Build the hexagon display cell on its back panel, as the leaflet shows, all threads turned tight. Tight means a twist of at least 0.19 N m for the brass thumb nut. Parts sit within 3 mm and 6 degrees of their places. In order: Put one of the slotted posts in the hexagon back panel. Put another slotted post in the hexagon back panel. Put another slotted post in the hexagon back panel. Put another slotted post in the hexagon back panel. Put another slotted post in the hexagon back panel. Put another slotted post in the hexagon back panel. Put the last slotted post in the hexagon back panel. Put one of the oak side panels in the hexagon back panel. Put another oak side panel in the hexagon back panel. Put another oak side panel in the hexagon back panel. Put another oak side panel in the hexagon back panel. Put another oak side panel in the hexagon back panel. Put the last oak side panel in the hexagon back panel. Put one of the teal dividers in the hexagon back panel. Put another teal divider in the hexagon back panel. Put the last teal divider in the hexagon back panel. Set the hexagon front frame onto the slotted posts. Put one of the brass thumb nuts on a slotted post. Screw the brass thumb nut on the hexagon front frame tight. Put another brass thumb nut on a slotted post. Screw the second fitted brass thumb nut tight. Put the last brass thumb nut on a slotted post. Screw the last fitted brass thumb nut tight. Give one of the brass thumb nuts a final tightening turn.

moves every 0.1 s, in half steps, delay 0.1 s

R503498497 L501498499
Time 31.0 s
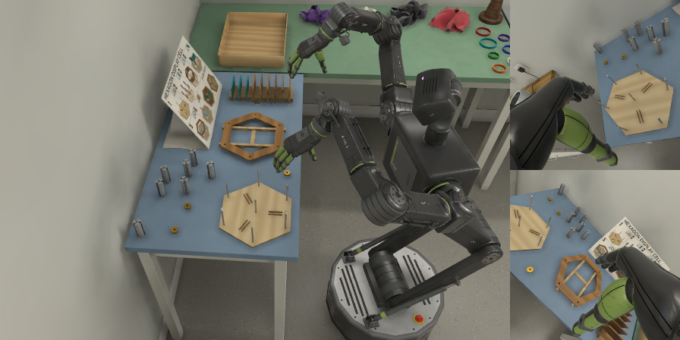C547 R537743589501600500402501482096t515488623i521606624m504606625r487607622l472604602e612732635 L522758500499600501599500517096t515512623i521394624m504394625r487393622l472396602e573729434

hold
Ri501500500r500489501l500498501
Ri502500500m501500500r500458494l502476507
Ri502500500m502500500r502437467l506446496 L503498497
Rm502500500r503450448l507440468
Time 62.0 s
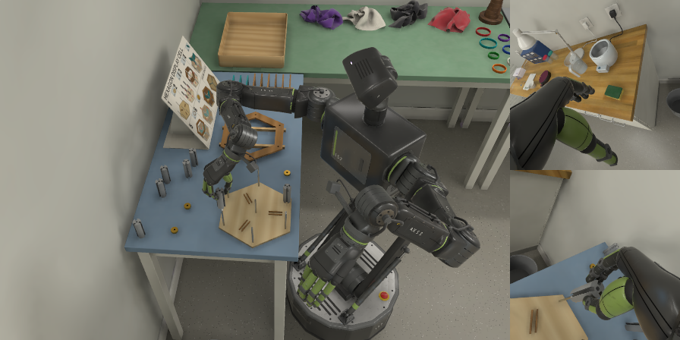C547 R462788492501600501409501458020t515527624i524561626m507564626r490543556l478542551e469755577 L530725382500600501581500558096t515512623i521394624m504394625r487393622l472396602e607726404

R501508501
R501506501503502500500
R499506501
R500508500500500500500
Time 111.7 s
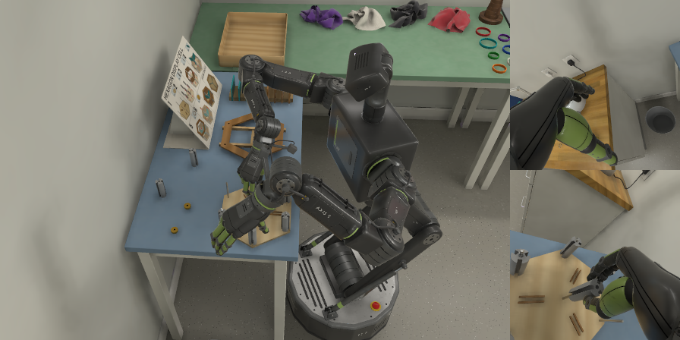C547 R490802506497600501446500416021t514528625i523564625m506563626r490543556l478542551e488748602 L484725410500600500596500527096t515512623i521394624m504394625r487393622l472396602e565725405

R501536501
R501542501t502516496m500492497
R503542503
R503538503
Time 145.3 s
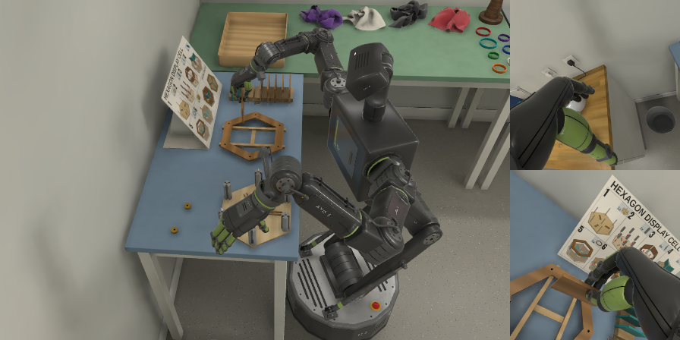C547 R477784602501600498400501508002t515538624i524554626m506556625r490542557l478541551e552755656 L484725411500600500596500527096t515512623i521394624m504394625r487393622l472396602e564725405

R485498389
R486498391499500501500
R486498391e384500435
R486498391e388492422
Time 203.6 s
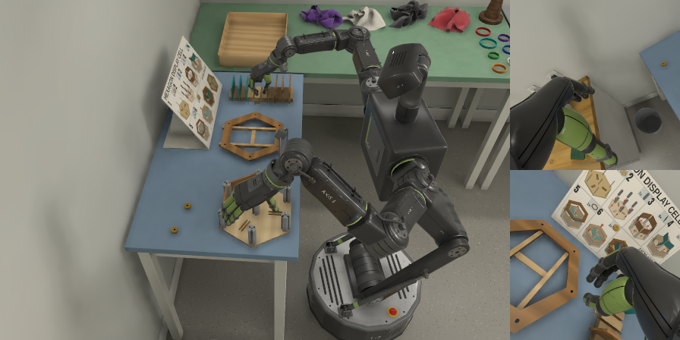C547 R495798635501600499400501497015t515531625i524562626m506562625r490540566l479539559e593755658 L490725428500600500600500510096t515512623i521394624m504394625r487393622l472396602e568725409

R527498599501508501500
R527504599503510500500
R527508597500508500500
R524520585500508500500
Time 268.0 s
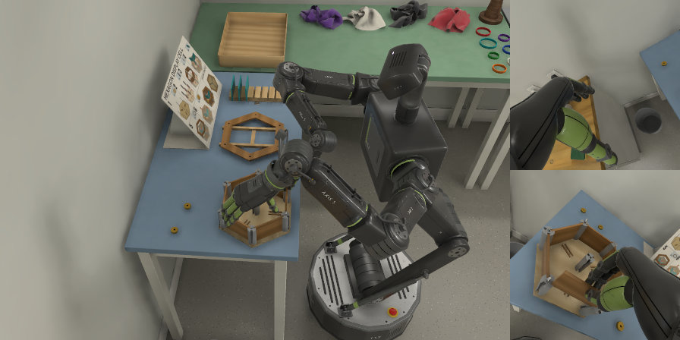C547 R517796505499600495401500510002t515538625i524554626m506555625r490543556l479542551e520739579 L490725427500600500600500510096t515512623i521394624m504394625r487393622l472396602e568725408

R500518492513500499500
R500534494510500499500
R501546499
R501550501
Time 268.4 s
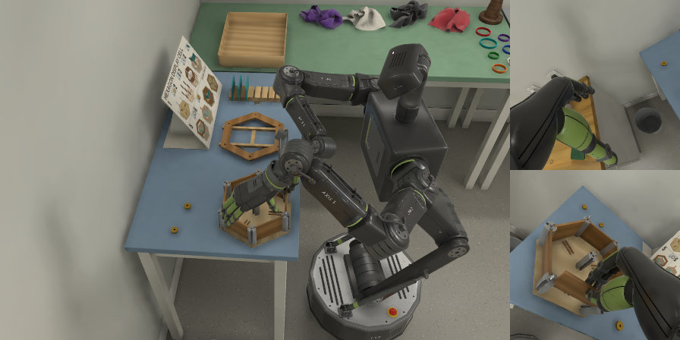C547 R516801504500600501401500510002t515538625i524554626m506555625r490543556l479542551e519741574 L490725427500600500600500510096t515512623i521394624m504394625r487393622l472396602e568725408

R503546503e496520496
R503538503
R501528501
R501518501
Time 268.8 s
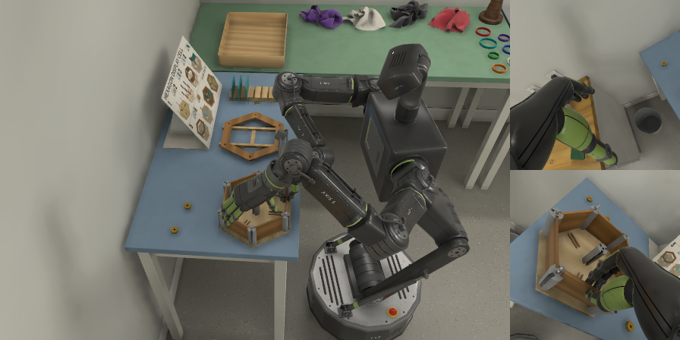C547 R516811504500600501401500510002t515538625i524554626m506555625r490543556l479542551e519746573 L490725428500600500600500510096t515512623i521394624m504394625r487393622l472396602e568725409

R501510501
R503504503
hold
hold
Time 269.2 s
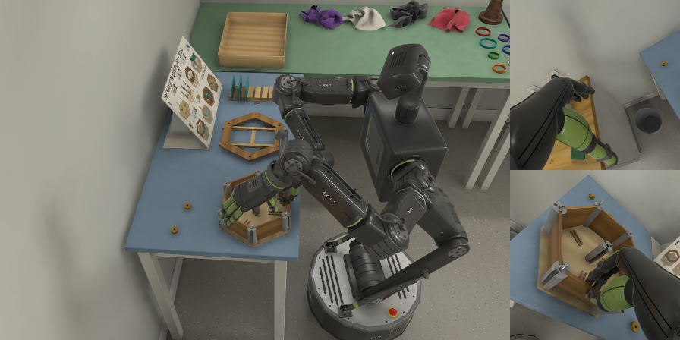C547 R516814504500600501401500510002t515538625i524554626m506555625r490543556l479542551e518748572 L490725427500600500600500510096t515512623i521394624m504394625r487393622l472396602e568725408

hold
Rt501505499i499497499m500498499
Rt501500500i500499500m500499500
Rt500498500i500502500m500502500
Rt500496500i500504500m500504500
Rt500494499i501509500m500507499r500499502l500499502
Ri500506500m500505500r500498505l500498504
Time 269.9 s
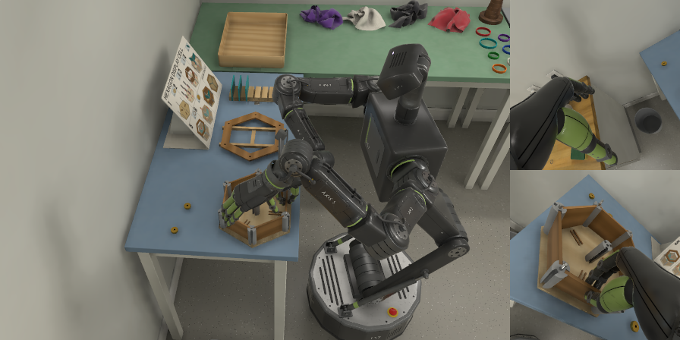C547 R517814504500600501401500510008t515535625i524557626m506558625r490543556l479542551e518748572 L490725427500600500600500510096t515512623i521394624m504394625r487393622l472396602e568725409

Rt500498500r500499504l500499503
Rr500500504l501498503
R501486501r500501503l501498503
R500468503r500500502
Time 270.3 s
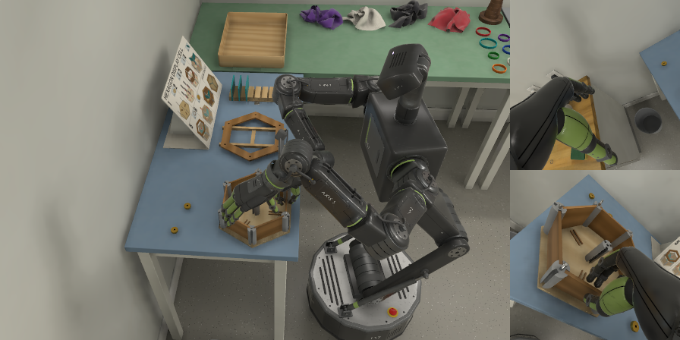C547 R517813504500600501401500510016t515531625i524562626m506562625r490542562l479539556e518747572 L490725427500600500600500510096t515512623i521394624m504394625r487393622l472396602e568725409

R495456521r500500502l500500502
R487458549
R479470576r500499501
R473482596r500499501l500501501e511484603
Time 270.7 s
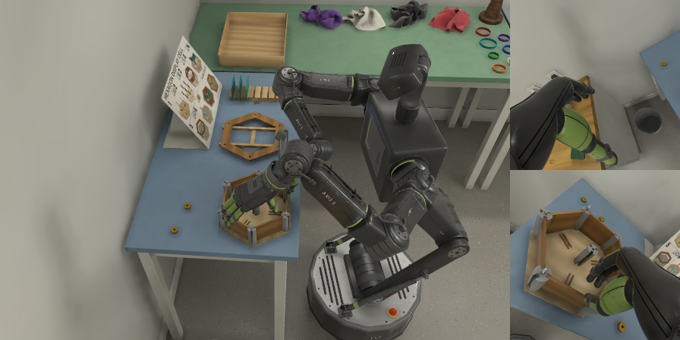C547 R514806511500600501401500510016t515531625i524562626m506562625r490542564l479538558e519744579 L490726427500600501600500510096t515512623i521394624m504394625r487393622l472396602e568725409

R472490603e519488612
R471494606500498500500r500499501e529498616
R471498606r500499501e538506614
R470498604e546508611
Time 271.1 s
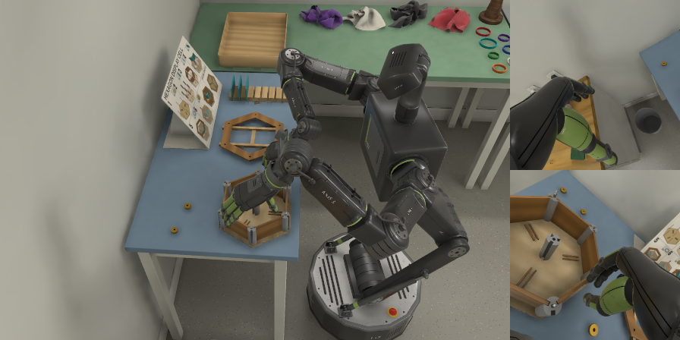C547 R508804533501600500400500509016t515531625i524562626m506562625r490540565l478539559e523742603 L490725428500600500600500510096t515512623i521394624m504394625r487393622l472396602e568725408

R470498604e555512606
R470498604e564512600
R471498606e571514593
R470498607e575514583
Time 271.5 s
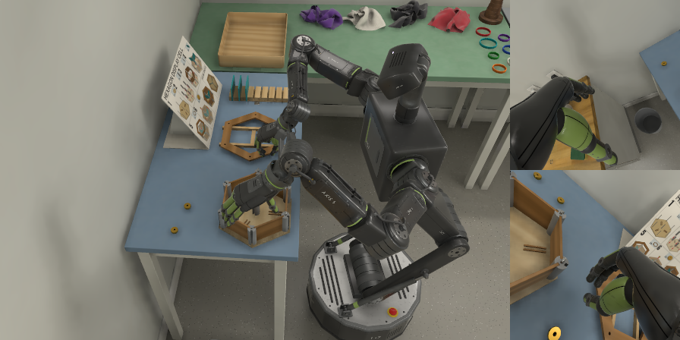C547 R501804555501600500400501509016t515531625i524562626m506562625r490540566l478539559e535744626 L490726428500600500600500510096t515512623i521394624m504394625r487393622l472396602e569725408

R469498606
R470498604
R470498604
R470498604
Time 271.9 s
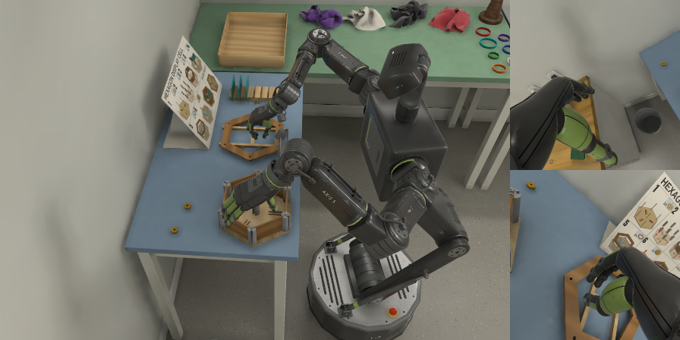C547 R494804578501600500400501509016t515531625i524562626m506562625r490540566l478539559e551748643 L490725428500600500600500510096t515512623i521394624m504394625r487393622l472396602e568725409

R470498604
R472498603
R470496604
R470498604
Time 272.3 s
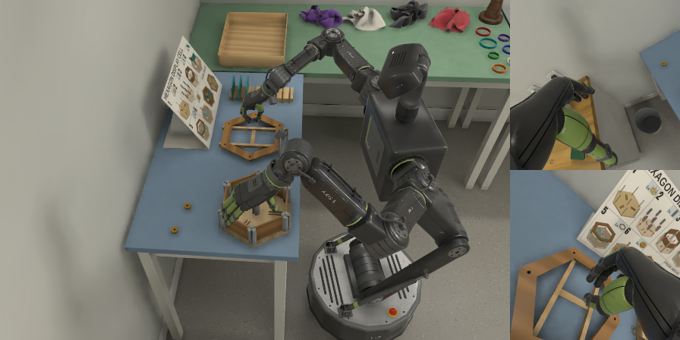C547 R486804601501600500400501509016t515531625i524562626m506562625r490540566l478539559e566753652 L490725428500600500600500510096t515512623i521394624m504394625r487393622l472396602e568725409

R470498604500498500500
R472498603
R472498603e517498503
R472498603
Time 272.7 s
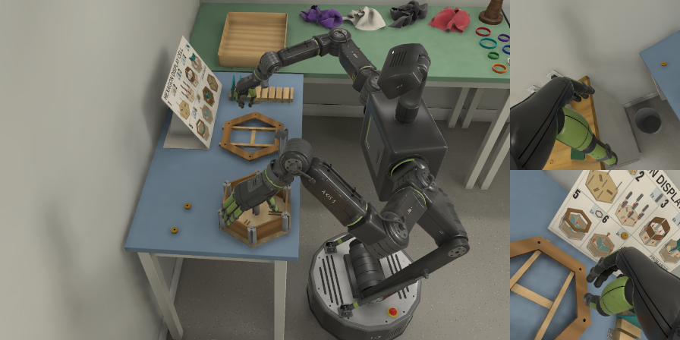C547 R479805624501600499400501508016t515531625i524562626m506562625r490540566l478539559e573755654 L490725428500600500600500510096t515512623i521394624m504394625r487393622l472396602e568725409

R469496603
R472498603
R470496601
R470498601
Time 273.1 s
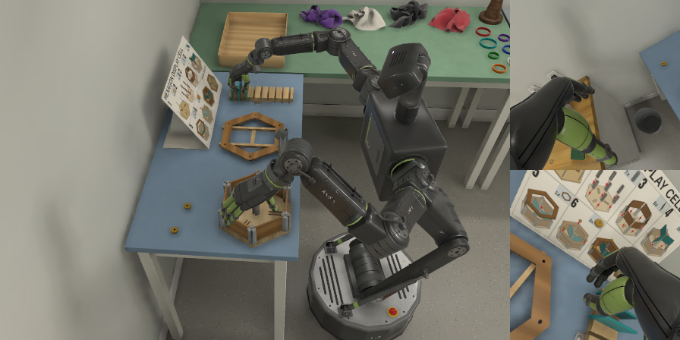C547 R472804647501600499400501508016t515531625i524562626m506562625r490540566l478539559e572754654 L490725428500600500600500510096t515512623i521394624m504394625r487393622l472396602e568725408

R472498600
R473502596e452496479
R477510583e449498477
R482518562
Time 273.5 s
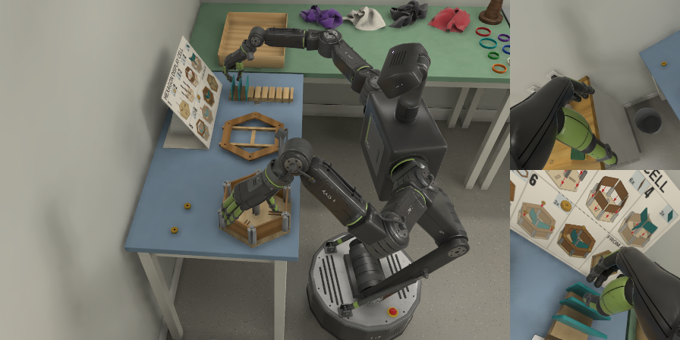C547 R465805668501600499400501508016t515531625i524562626m506562625r490540566l478539559e564754651 L490725428500600500600500510096t515512623i521394624m504394625r487393622l472396602e568725408

R491528537
R498532516
R503530503501500501500
R503524497
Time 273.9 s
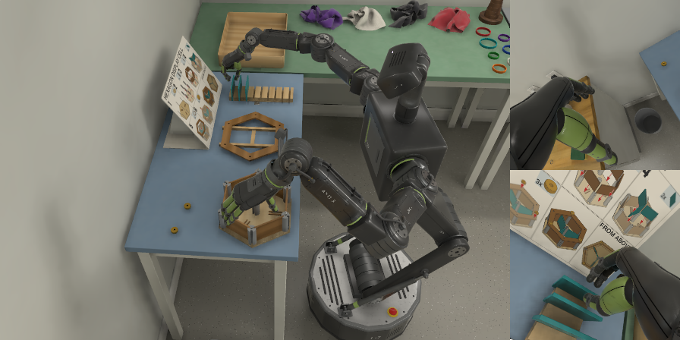C547 R463813675501600500400501508016t515531625i524562626m506562625r490540566l478539559e557757647 L490725428500600500600500510096t515512623i521394624m504394625r487393622l472396602e568725408

R503518497
R501514499
R501508499
hold
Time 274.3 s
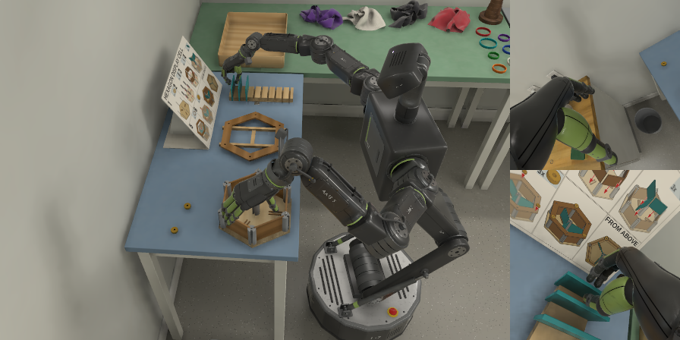C547 R463817675501600500400501508016t515531625i524562626m506562625r490540566l478539559e557758647 L490725428500600500600500510096t515512623i521394624m504394625r487393622l472396602e568725408

R503498497
hold
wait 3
R503496494
hold
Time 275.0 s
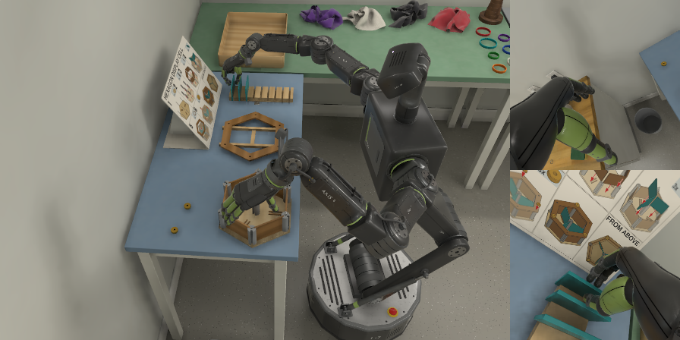C547 R463817675501600500400501508016t515531625i524562626m506562625r490540566l478539559e557758647 L490725428500600500600500510096t515512623i521394624m504394625r487393622l472396602e568725408

hold
hold
R503494500t500506500i500494500m500495500
hold
Rt500506500i500494500m500495500
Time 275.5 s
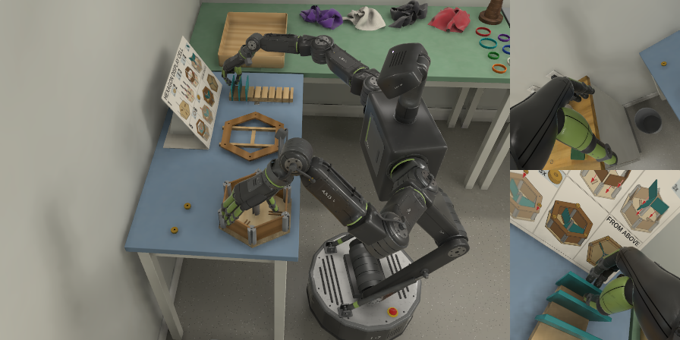C547 R463817675500600500400501508010t515534625i524559626m506559626r490540566l478539559e557758647 L490725428500600500600500510096t515512623i521394624m504394625r487393622l472396602e568725408

R501496499t500506500i500494500m500495500
Rt500506500i500494500m500495500
Rt500503499i499497499m500499499
Rt501508497i499496498m500498498r500500499
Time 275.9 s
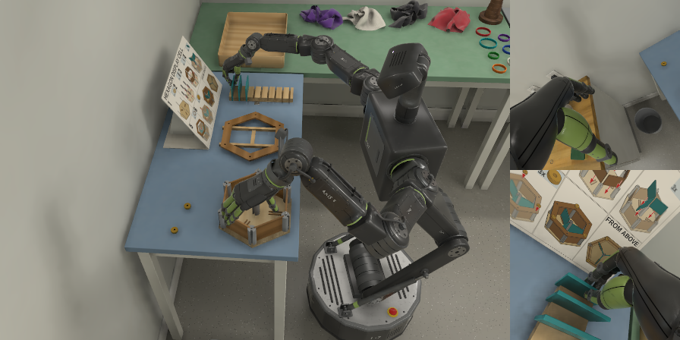C547 R463816675500600500400500508003t515537626i525555627m506555626r490540566l478539559e557758647 L490725428500600500600500510096t515512623i521394624m504394625r487393622l472396602e568725408

R503494497t501512495i498495497m500497497r500500497l501500497
R503476497t501511496m500496498
R503456497r500500497
R503434494t501509497r500500497l501500498
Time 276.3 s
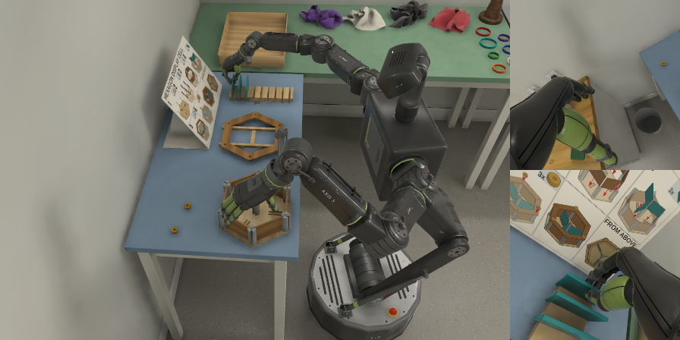C547 R463812675500600500400500508002t515539625i524555626m506556625r490540563l479539557e557757648 L490725428500600500600500510096t515512623i521394624m504394625r487393622l472396602e568725408

R503418489
R505408473500502500500r500500497l500500498e514462503
R506408452500504500500e518464507
R510424429500506500500r500501497l500500498
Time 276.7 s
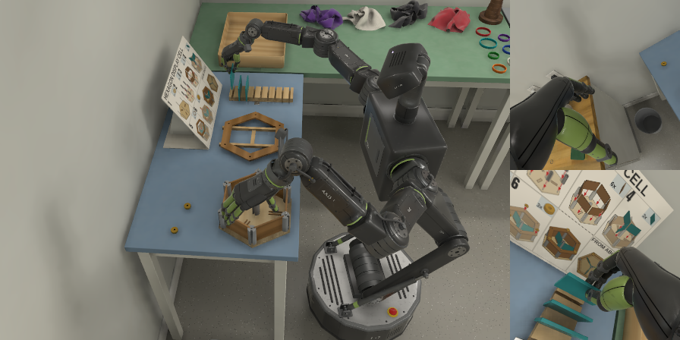C547 R464797671500600500400500509002t515538625i524555626m506556625r490540560l479539554e559752649 L490725428500600500600500510096t515512623i521394624m504394625r487393622l472396602e568725408

R511444411500508500500
R511464400499508499500r500501498l500501498
R513480396497508500500
R513490393499510501500
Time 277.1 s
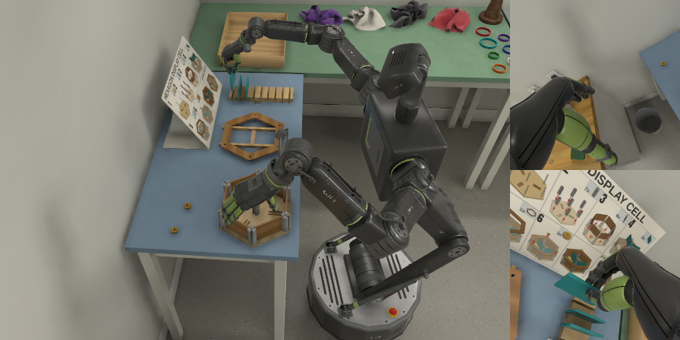C547 R466786652500600500401500515002t515538625i524555626m506556625r490541557l479540552e565749651 L490725428500600500600500510096t515512623i521394624m504394625r487393622l472396602e568725408

R513496393499510501500r499501499l500501499e494490497
R512498391497508500500e487486493
R512496391497508500500e476484487
R513498393499508499500r500502499e471486484
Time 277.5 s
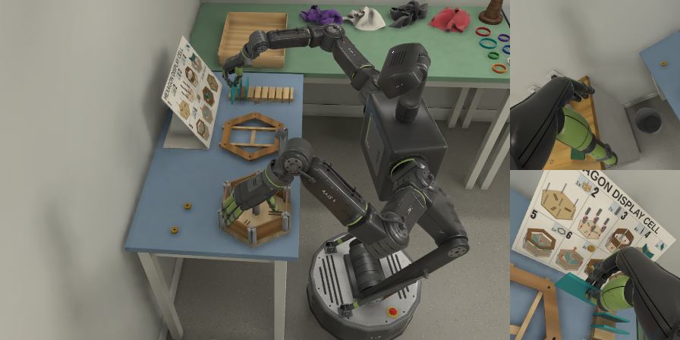C547 R468786628499600499402500521002t515538625i524555626m506556625r490542556l478541551e565747651 L490725428500600500600500510096t515512623i521394624m504394625r487393622l472396602e568725408

R513498393499510499500e466482480
R513498393497510500500e462478475
R512496394499508501500
R513496396500508500500
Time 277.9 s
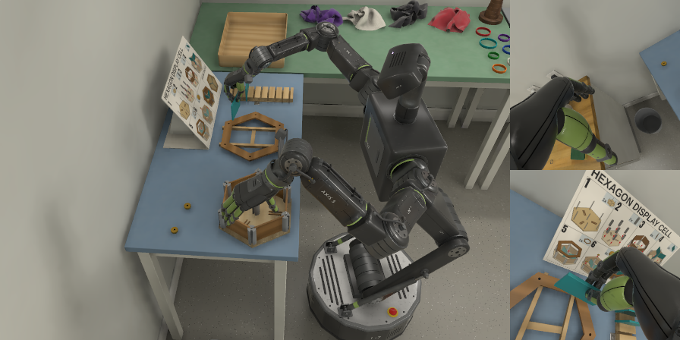C547 R471786605499600498404500528002t515538625i524555626m506556625r490543556l478541551e558743646 L490725428500600500600500510096t515512623i521394624m504394625r487393622l472396602e568725409

R514498394499508499500
R513498393497508500500e444472448
R513498393497510500500e443470441
R514498394499510499500e442472431
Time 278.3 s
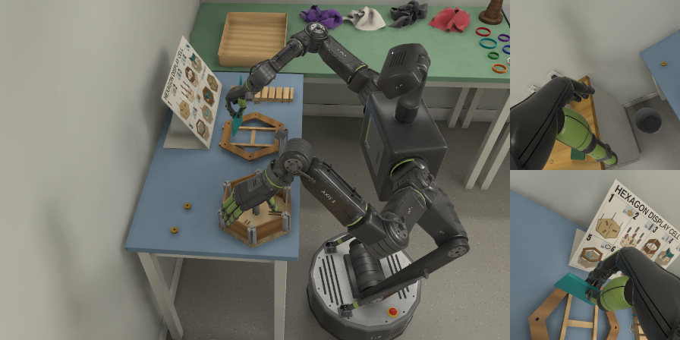C547 R473786582499600498406500535002t515538625i524555626m506556625r490543556l478541551e547738637 L490725428500600500600500510096t515512623i521394624m504394625r487393622l472396602e568725408

R513498396500508500500
R513498396500508500500
R513498396497508500500
R513498396497508500500e455482410
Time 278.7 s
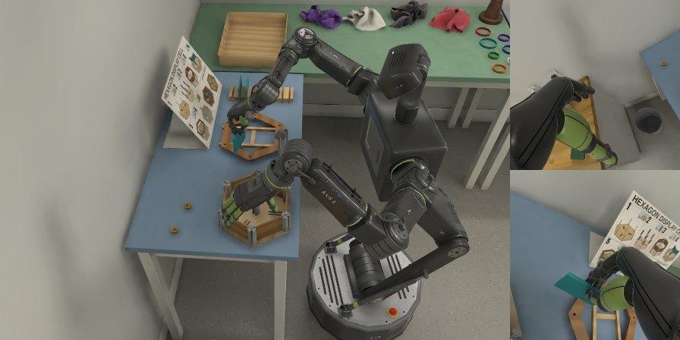C547 R476786559499600498409500541002t515538625i524555626m506556625r490543556l478541551e535733622 L490725428500600500600500510096t515512623i521394624m504394625r487393622l472396602e568725408

R513498396500510500500
R513496396499510501500
R513498396499508501500
R513498398499508501500e479496395
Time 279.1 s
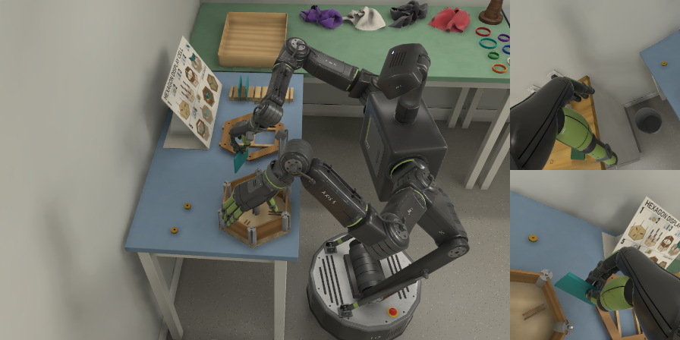C547 R478786535498600497412500547002t515538625i524555626m506556625r490543556l478541551e526730601 L490725427500600500600500510096t515512623i521394624m504394625r487393622l472396602e569725408

R513498398497508500500e486496394
R513498398497508500500e492502391
R514500400499508501500
R511502408499508501500
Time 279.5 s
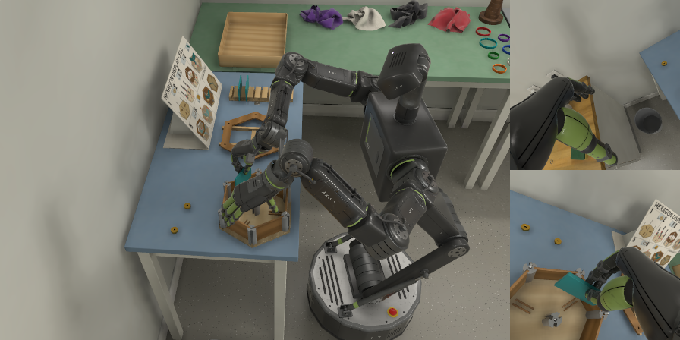C547 R481786512498600496415500553002t515538625i524555626m506556625r490543556l478541551e522730578 L490725427500600500600500510096t515512623i521394624m504394625r487393622l472396602e569725408

R510504421499508501500e501534412
R508516445e497548439
R506526466499502501500e496546459
R503526486e496534476
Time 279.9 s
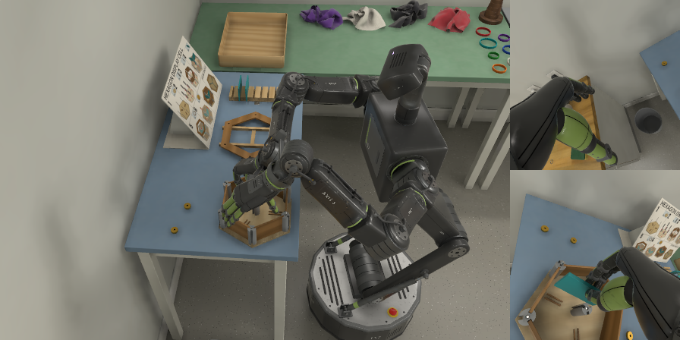C547 R482789496498600496418500557002t515538625i524555626m506556625r490543556l478541551e523736560 L490726427500600500600500510096t515512623i521394624m504394625r487393622l472396602e568725408

R503520497
R501510504
hold
hold
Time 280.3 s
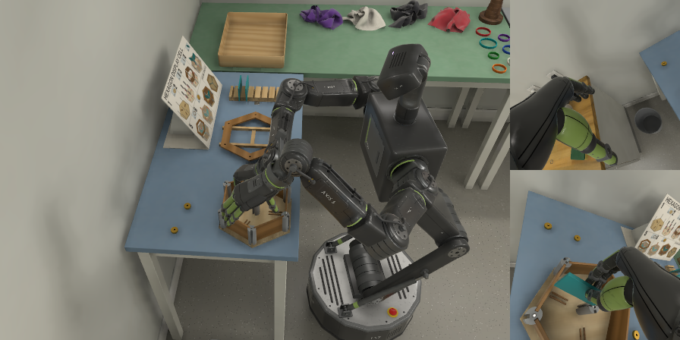C547 R482793495497600496418500557002t515538625i524555626m506556625r490543556l478541551e522741558 L490725428500600500600500510096t515512623i521394624m504394625r487393622l472396602e568725409

hold
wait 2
R503498506500502500500
hold
hold
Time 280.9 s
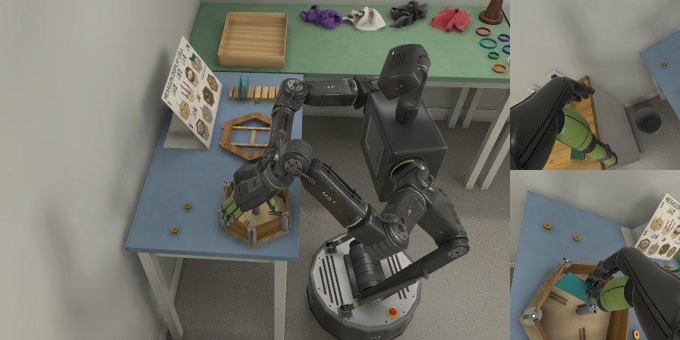C547 R482793495497600496418500558002t515538625i524555626m506556625r490543556l478541551e522741558 L490725427500600500600500510096t515512623i521394624m504394625r487393622l472396602e568725409

R501498504
hold
Rt502509497i499496499l501500501
hold
Ri499495498
hold
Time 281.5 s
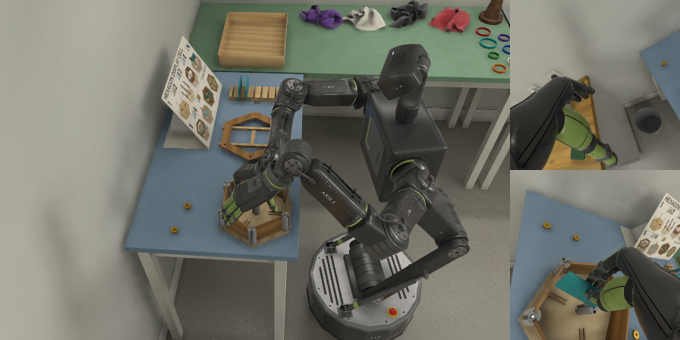C547 R482793496497600496418500558002t515539624i524556626m506556625r490543556l479541552e522741558 L490725427500600500600500510096t515512623i521394624m504394625r487393622l472396602e568725409

hold
hold
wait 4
R504500501
R503504500503500503500
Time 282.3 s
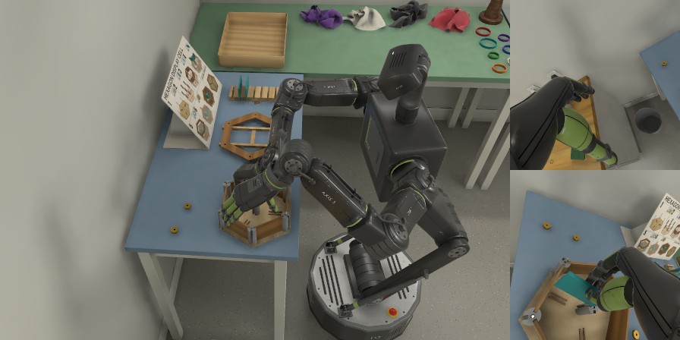C547 R482793496497600496418500558002t515539624i524555626m506556625r490543556l479541552e522741558 L490725427500600500600500510096t515512623i521394624m504394625r487393622l472396602e568725409

R503506500506500503500
R501504501506500503500
R501504501
R503506503
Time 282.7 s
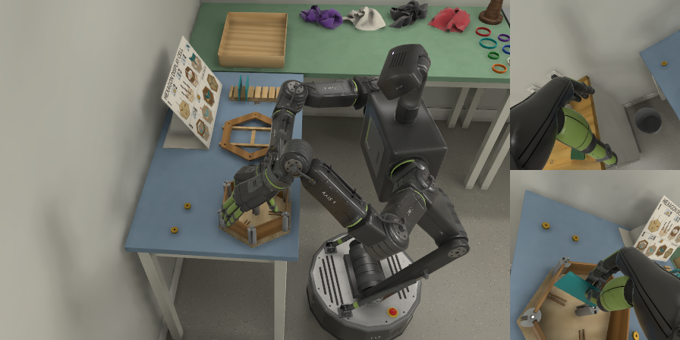C547 R482795495495600499418496557002t515539624i524555626m506556625r490543556l479541552e522741557 L490725427500600500600500510096t515512623i521394624m504394625r487393622l472396602e568725409

R504508504
R504504507
R506502506
R504504504
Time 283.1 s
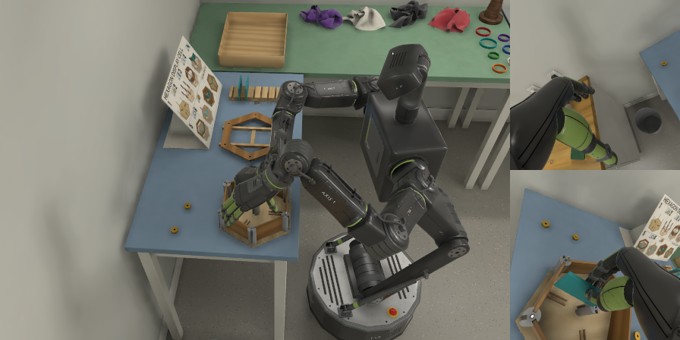C547 R483796496495600499418496558002t515539624i524555626m506556625r490543556l479541552e522742557 L490725427500600500600500510096t515512623i521394624m504394625r487393622l472396602e568725409

R503508503e497518500
R500506503e497520500
R500504503e499514499
Re500506497
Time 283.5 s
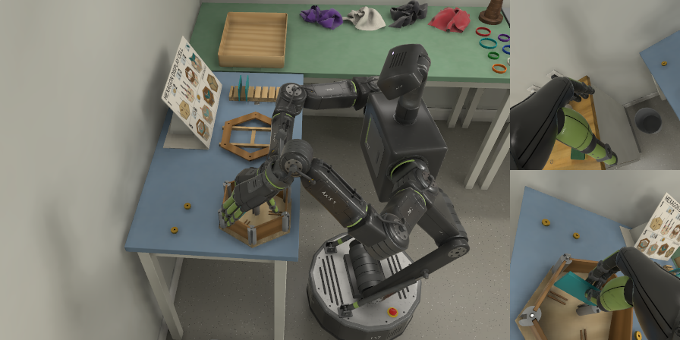C547 R483798496495600499418496557002t515539624i524555626m506556625r490543556l479541552e521745557 L490726427500600500600500510096t515512623i521394624m504394625r487393622l472396602e568725408

hold
hold
R500508497506500497500
R497518494509500494500
R499534496507500496500
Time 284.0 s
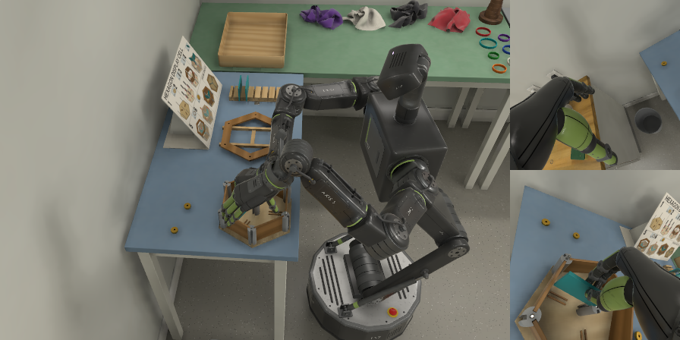C547 R482799496496600501418496557002t515539624i524555626m506556625r490543556l479541552e522746556 L490725428500600500600500510096t515512623i521394624m504394625r487393622l472396602e568725409

R500544500
R501546501e499538496
R501542504e497546497
R501534504
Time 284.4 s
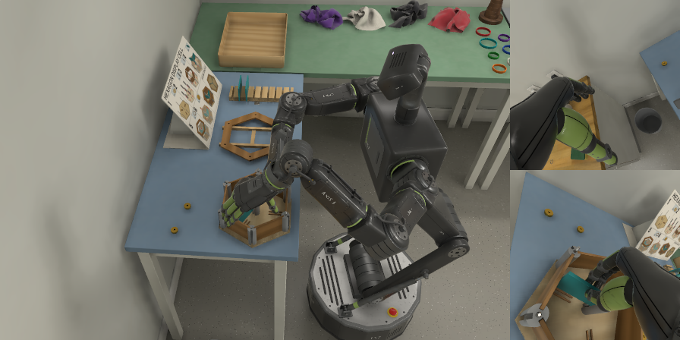C547 R482808495498600504418496557002t515539624i524555626m506556625r490543556l479541552e522752553 L490726427500600500600500510096t515512623i521394624m504394625r487393622l472396602e568725409

R503524503
R504516501
R501510501
R501508501
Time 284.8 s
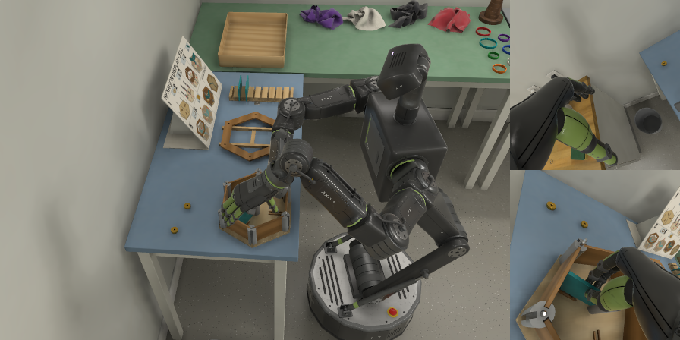C547 R482814495498600504418496557002t515539624i524555626m506556625r490543556l479541552e522758553 L490725428500600500600500510096t515512623i521394624m504394625r487393622l472396602e568725409

R503506503
hold
hold
hold
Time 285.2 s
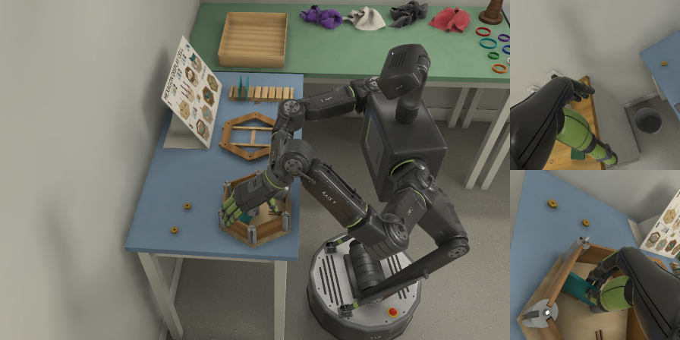C547 R482816495498600504418496557002t515538625i524555626m506556625r490543556l479541552e522759553 L490725427500600500600500510096t515512623i521394624m504394625r487393622l472396602e568725409

Rt501504499i499497499m500498499
Rt500501500i500499500m500499500
Rt500498500i500502500m500502500
Rt500496500i500504500m500505500
Rt500494500i500507500m500507500r500499502l500499502
Rt500495500i500505500m500504500r500500504l500499504
Rr500499504l500499503
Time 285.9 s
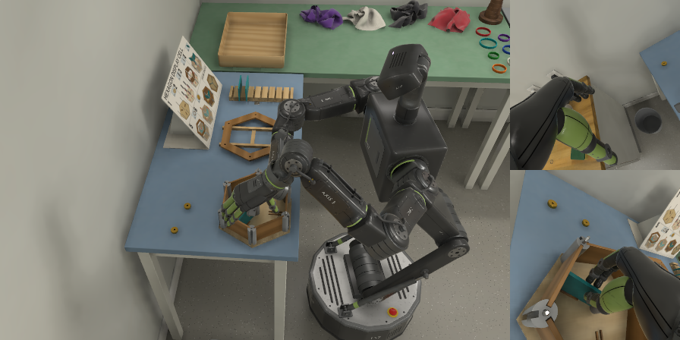C547 R482816495498600504418496557013t515533625i524561626m506562625r490543557l478541553e522758553 L490725427500600500600500510096t515512623i521394624m504394625r487393622l472396602e568725409

Rr500497504l501498503
R501488501r500497504l501498503
R501468501r500499505
R501452518500498500500l500500502
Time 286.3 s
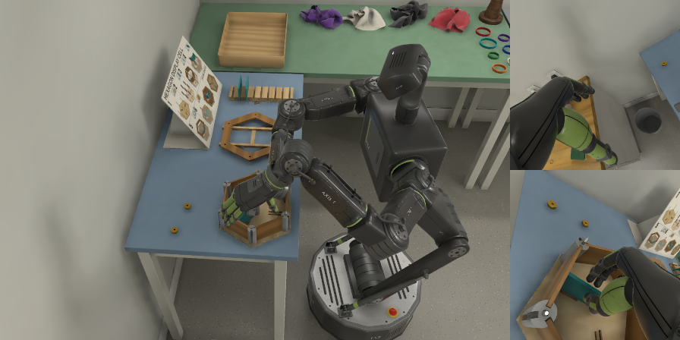C547 R482814495498600504418496557016t515531625i524562626m506562625r490540563l479538557e522758553 L490725427500600500600500510096t515512623i521394624m504394625r487393622l472396602e568725409

R501450544500496500500r500500502
R497458572499494499500r500500501l500501501
R496474596499492499500l500501501e484476602
R495486610499492499500
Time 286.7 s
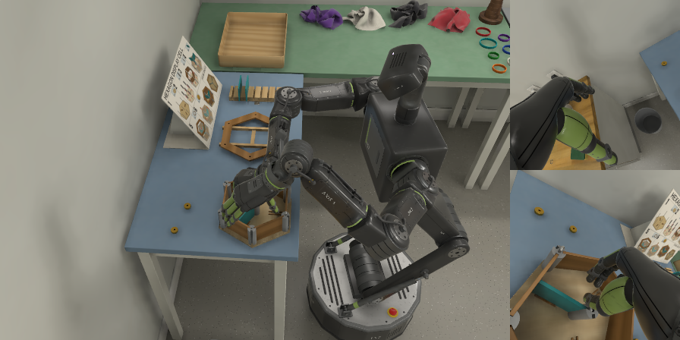C547 R481805506498600504416496554016t515531625i524562626m506562625r490540566l479539559e519753563 L490725427500600501600500510096t515512623i521394624m504394625r487393622l472396602e568725409

R497494612500492500500
R495496610501490499500
R495498610500490497500e515496611
R497498612499490499500e525494612
